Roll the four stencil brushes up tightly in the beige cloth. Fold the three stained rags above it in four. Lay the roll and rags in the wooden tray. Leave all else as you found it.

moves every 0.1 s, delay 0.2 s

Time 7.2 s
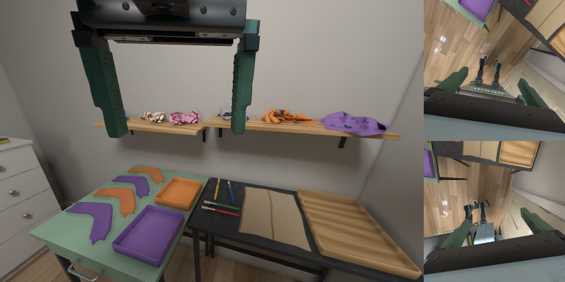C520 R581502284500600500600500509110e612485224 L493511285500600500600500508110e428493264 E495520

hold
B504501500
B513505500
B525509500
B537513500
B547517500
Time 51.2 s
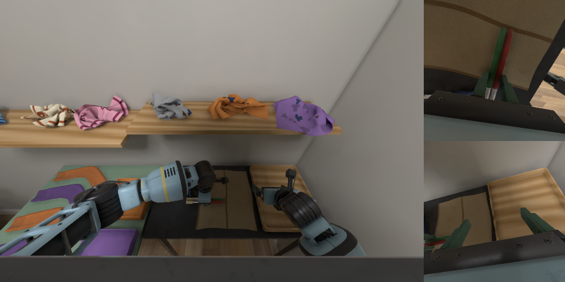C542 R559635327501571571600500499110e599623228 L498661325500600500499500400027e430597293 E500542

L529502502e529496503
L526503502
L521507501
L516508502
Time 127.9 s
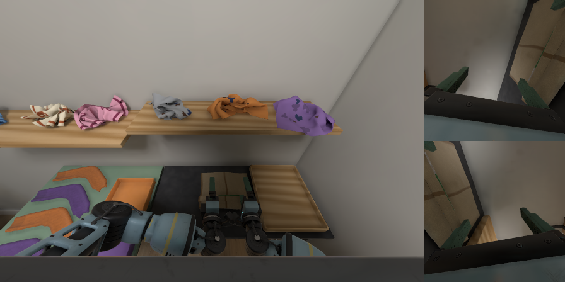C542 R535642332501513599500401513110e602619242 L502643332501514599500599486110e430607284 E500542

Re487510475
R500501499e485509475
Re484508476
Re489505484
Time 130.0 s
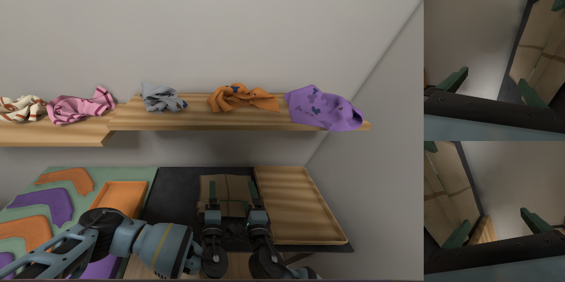C542 R535627318501514599500401514110e594623214 L502628318501514599500599486110e427605279 E500542

hold
R501503503496501500497 L500502502496499500497
R502504507492501500496 L499503506492499500496
R502504510489500500500 L498504510488500500500
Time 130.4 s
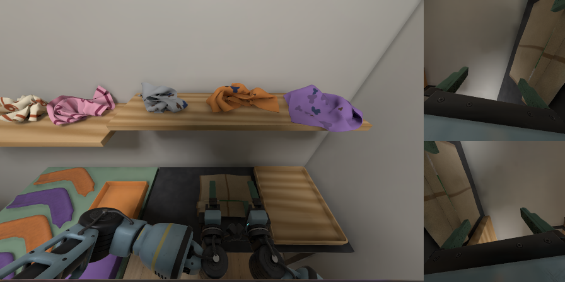C542 R535628318500514599500401514110e594623215 L502628318501515599500599485110e427605279 E500542

R502504512486500500497 L497506513485500500497
R502505513484500500500 L497506514484500499500
R502506514483500500497 L497506513483500499497
R501505513483500500500 L498505512483500500500e496491507
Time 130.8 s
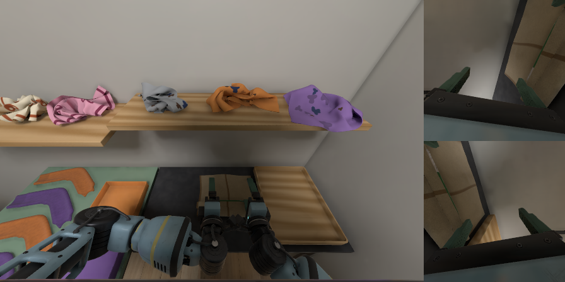C542 R536630323501532595500405532103e594624223 L502630323500533594500594467103e424603280 E500542

R502505513483500500497 L498505513484500500497e497490508
R502505512483500500500 L497505513484500500500
R502505512483501500497 L497506512483500500497
R502505512483501500500 L497504512483500500500
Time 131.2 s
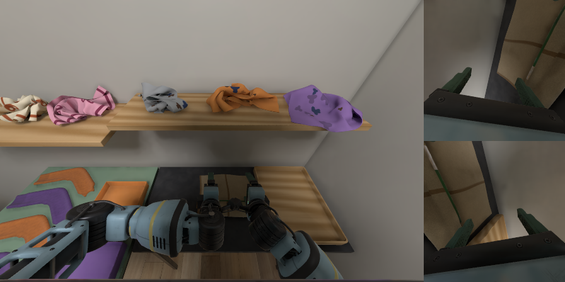C542 R537632328501552585500415552097e593623232 L501632328500553585500585447097e423600282 E500542

R502505512483500501497 L497504512483500500497
R502505512483500501500 L498505512483499500500
R502506512484500500497 L499506511484499500497
R501508512484500500500 L499508512484500500500
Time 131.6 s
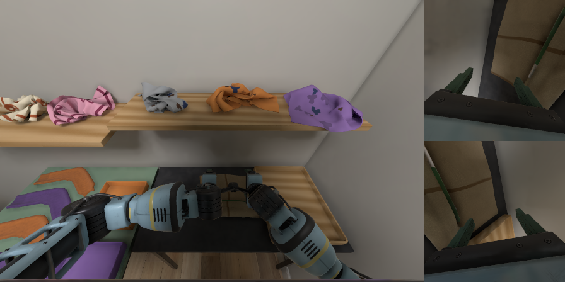C542 R537634334501574567501433574091e588621247 L499634334500575567499567425091e423596286 E500542

R501510512483500500497 L499509512484500499497
R501511512483500500500 L499510512483500499500
R500511512483500500497 L499511513483500500497
R500511513484501501500 L500511513484500500500
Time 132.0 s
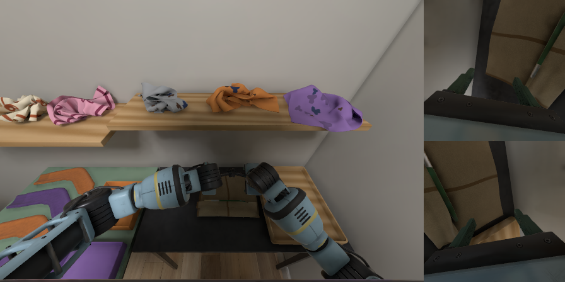C542 R538637338501587549500451587085e584618256 L499637338500587549500549413085e425594288 E500542

R500511513484500501497 L500512512484500500497
R500512512484500500500 L500511512484500500500
R500511511484500500497 L500511512484500499497
R500511510486500500500 L500511511486500499500
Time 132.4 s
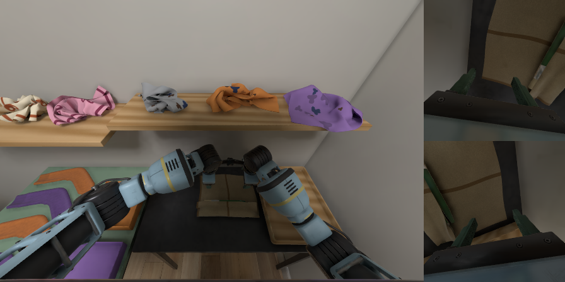C542 R538643344500597526500474597079e577613267 L499642344500597525499525403079e432591291 E500542

R500511509489500500497 L500511510489500500497
R500510507492500500500 L500509507492500500500
R500507505495500500497 L500506505495499500497
L499504502
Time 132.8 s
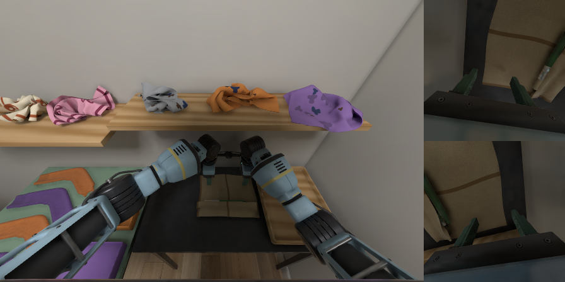C542 R538648348500600504500496600073e571606277 L499647349500600504499504400073e443587293 E500542

R500501500500500500497 L500502501500500500497
L500500500
R501500500500500500497 L500500500500500500497
hold
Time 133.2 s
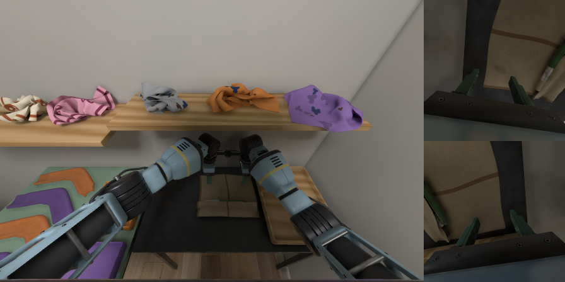C542 R538649350500600500500500600067e569604280 L499649350500600499500499400067e447585294 E500542

R500500501500500500497 L500500500500500500497
hold
R500500500500500500497 L500500500500500500497
hold
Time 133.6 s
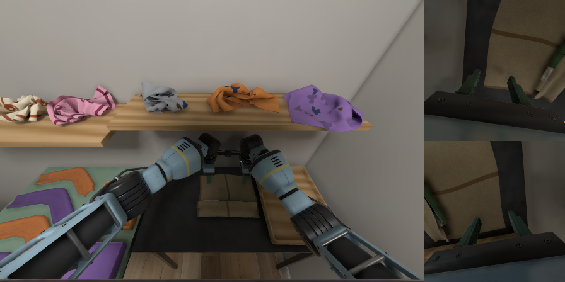C542 R538649350500600500500500600061e569603280 L499649350500600499500499400061e447585294 E500542

R500500500500500500497 L500500500500500500497
hold
R500500500500500500497 L500500500500500500497
hold
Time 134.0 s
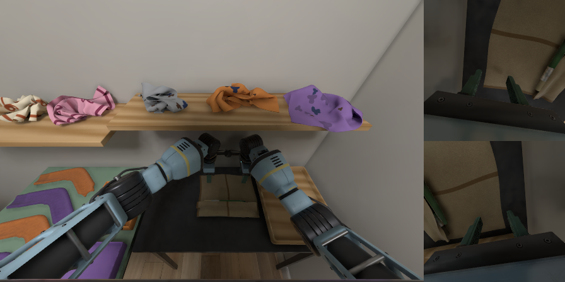C542 R538649350500600500500500600055e569603280 L499649350500600499500499400055e447585294 E500542

R500500500500500500497 L500500500500500500497
hold
R500500500500500500497 L500500500500500500497
hold
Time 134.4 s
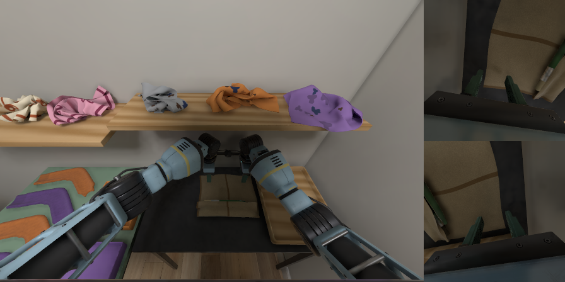C542 R538649350500600500500500600049e569603280 L499649350500600499500499400049e447585294 E500542

R500500500500500500497 L500500500500500500497
hold
R500500500500500500497 L500500500500500500497
hold
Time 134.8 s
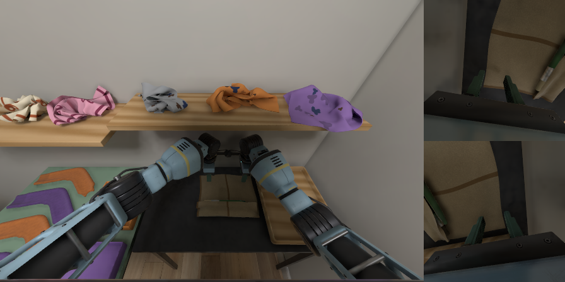C542 R538649350500600500500500600043e569603280 L499649350500600499500499400043e447585294 E500542

R500500500500500500497 L500500500500500500497
hold
R500500500500500500497 L500500500500500500497
hold
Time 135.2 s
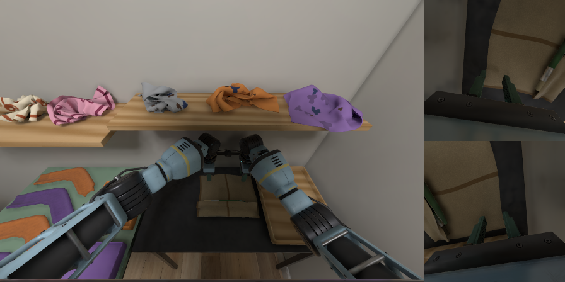C542 R538649350500600500500500600037e569603280 L499649350500600499500499400037e447585294 E500542

R500500500500500500497 L500500500500500500497
hold
R500500500500500500497 L500500500500500500497
hold
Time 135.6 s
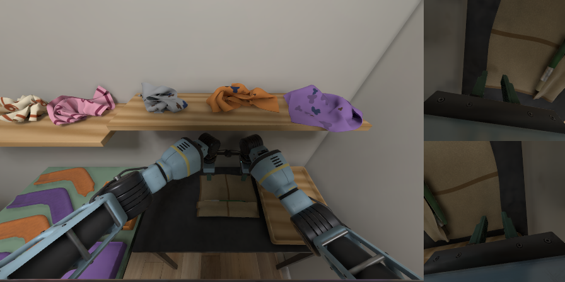C542 R538649350500600500500500600031e569603280 L499649350500600499500499400031e447585294 E500542

R500501500500500500497 L500501500500500500497
R500502501 L500502500
R500504501500500500497 L500503501500500500497
R500505502 L500505502
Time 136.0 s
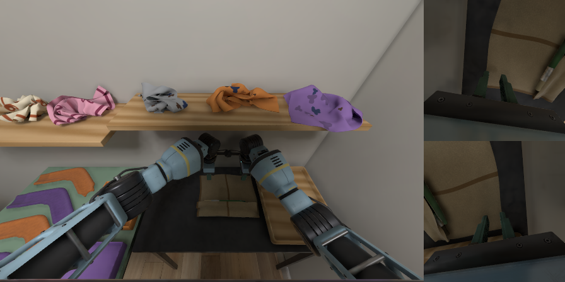C542 R538649350500600500500500600025e569603280 L499649350500600499500499400025e447585294 E500542

R500506502500500500497 L500506502500500500497
R500506502 L500506501
R500506502 L500506501
R500505501 L500505501
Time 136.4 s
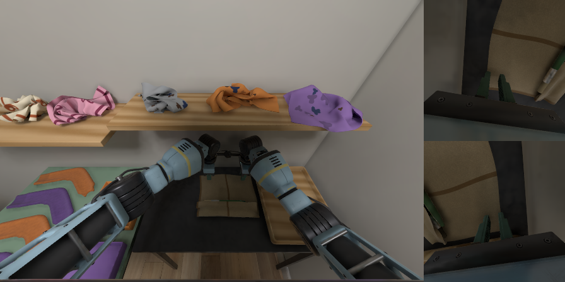C542 R538652351500600500500500600019e568603280 L499652351500600499500499400019e449585293 E500542

R499503501 L500503501
hold
R500500500
hold
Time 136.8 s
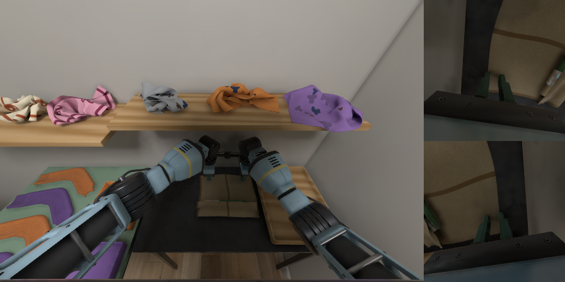C542 R538654351500600500500500600019e568603280 L499653351500600499500499400019e450585293 E500542

hold
hold
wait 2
L500501500
R500502500 L500502500
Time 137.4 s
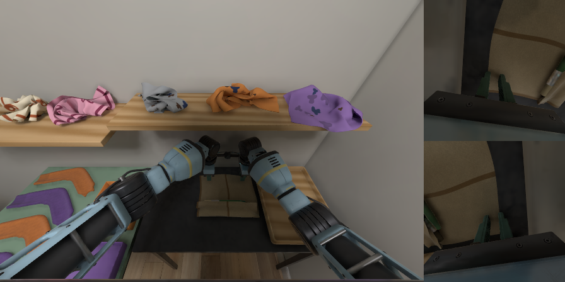C542 R538654351500600500500500600019e568603280 L499653351500600499500499400019e450585293 E500542

R500503500 L500503500
R500503500 L500503500
R500504500 L500503500
L500503500
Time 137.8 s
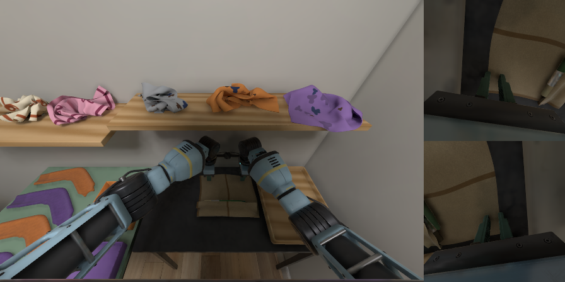C542 R538654352500600500500500600019e568603280 L499654351500600499500499400019e451585293 E500542

hold
R500503500
hold
hold
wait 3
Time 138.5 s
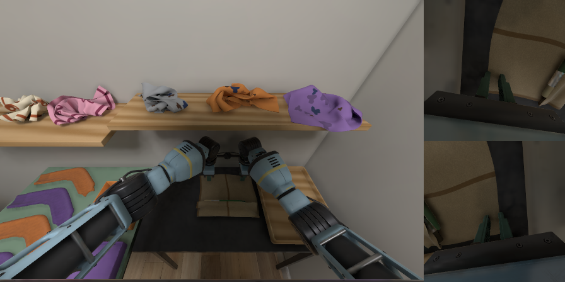C542 R538654352500600500500500600019e568603281 L499654352500600500500500400019e451585293 E500542

R500503500500500500497 L500503500500500500497
hold
R500503500500500500497 L500503500500500500497
hold
R500503500499500500497 L500503500499500501497
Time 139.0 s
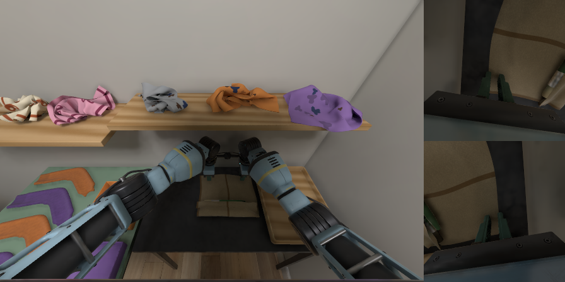C542 R538654352501600500500500600013e568603280 L499654352500600500500500400013e451585293 E500542

hold
R500503499500500500497 L500503499500500500497
hold
L499503499499500500497
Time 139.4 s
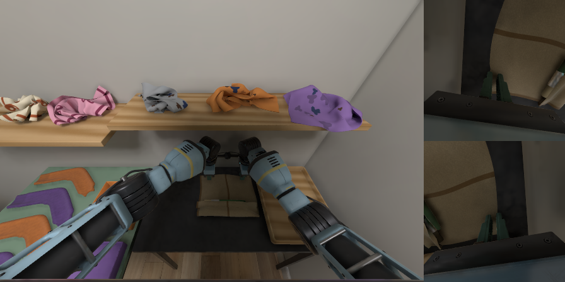C542 R538654352501600500500500600006e568603281 L499654352500600500500500400005e452585293 E500542

hold
R501504500
hold
hold
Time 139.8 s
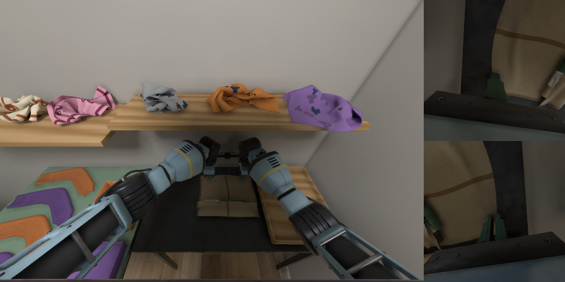C542 R538654352501600501500499600006e568603280 L499654352500600500500500400000e451585293 E500542

R501503499
hold
hold
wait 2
R501504500
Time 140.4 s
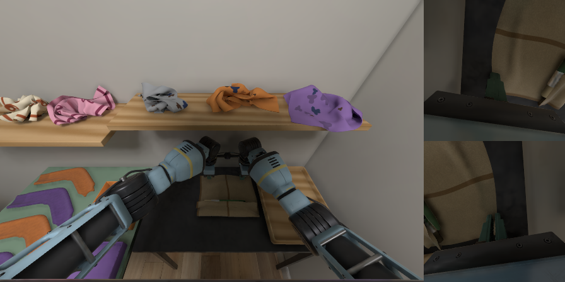C542 R538654352500600501500499600006e568603280 L499654351500600500500500400000e451585293 E500542

hold
hold
hold
R501503500
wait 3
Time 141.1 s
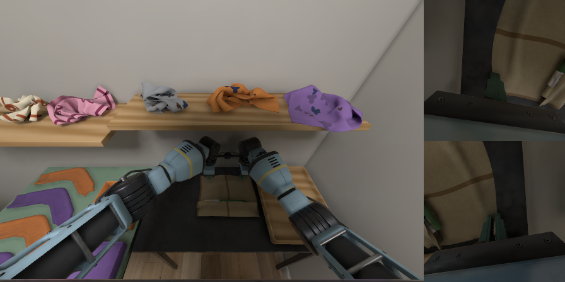C542 R538654352500600500500500600006e568603280 L499654352500600500500500400000e451585293 E500542

hold
hold
hold
hold
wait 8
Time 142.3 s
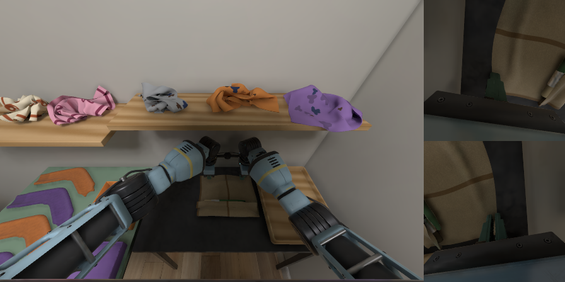C542 R538654352500600500500500600006e568603280 L499654352500600500500500400000e451585293 E500542

hold
hold
hold
hold
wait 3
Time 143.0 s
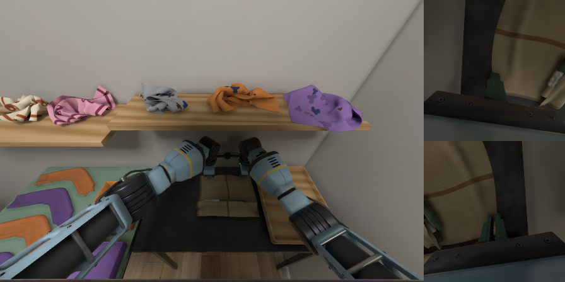C542 R538654352500600500500500600006e568603280 L499654352500600500500500400000e451585293 E500542

hold
hold
hold
hold
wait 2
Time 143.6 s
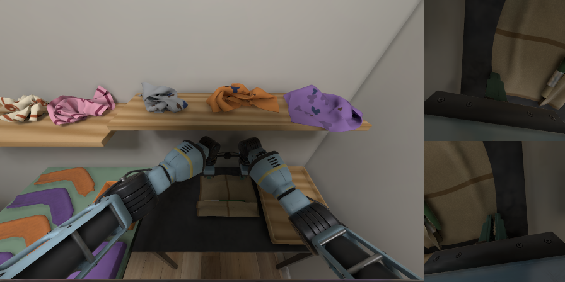C542 R538654352500600500500500600006e568603280 L499654352500600500500500400000e451585293 E500542

hold
hold
hold
hold
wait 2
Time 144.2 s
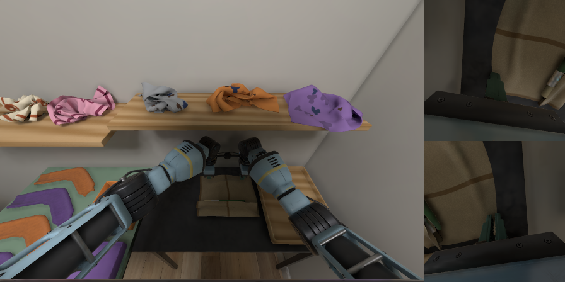C542 R538654352500600500500500600006e568603280 L499654352500600500500500400000e451585293 E500542

hold
hold
hold
hold
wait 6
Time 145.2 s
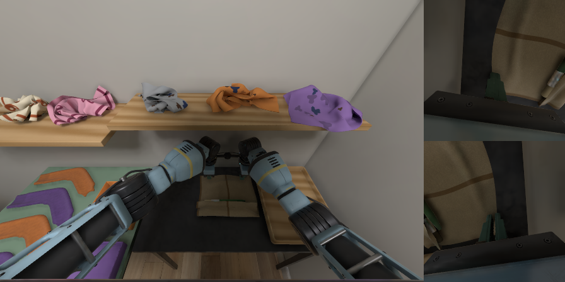C542 R538654352500600500500500600006e568603280 L499654352500600500500500400000e451585293 E500542

hold
hold
hold
hold
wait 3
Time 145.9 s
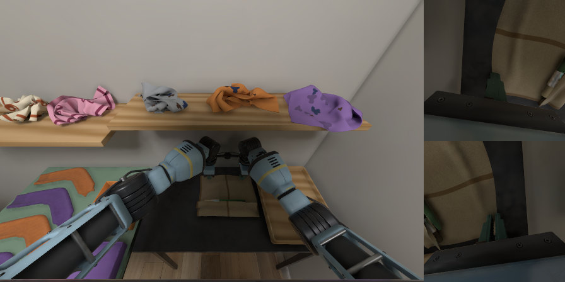C542 R538654352500600500500500600006e568603280 L499654352500600500500500400000e451585293 E500542

hold
L499500499500500500500
L498497499
L499497500
hold
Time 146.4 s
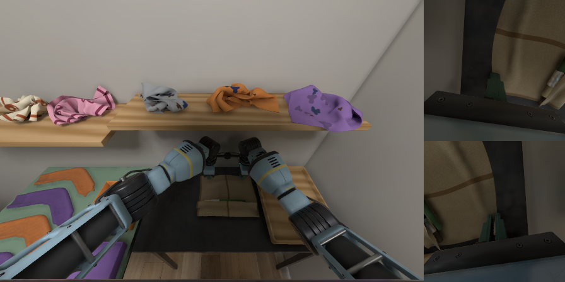C542 R538654352500600500500500600006e568603280 L499654351500600500500500400000e450585293 E500542

hold
hold
hold
hold
